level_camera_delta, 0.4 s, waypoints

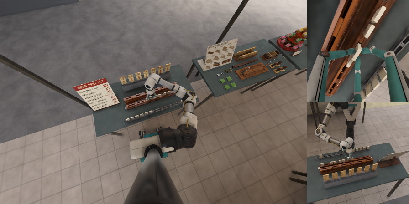R -32 1059 468, 0 100 0, 33 0 -94, 14, tips 0 -13 200, 12 6 200, -12 6 199. Base. Camera 1158, 0 93 36, 100 0 0

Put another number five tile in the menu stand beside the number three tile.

R501514499500499500486t500504499i499496499m502497499 B500500500
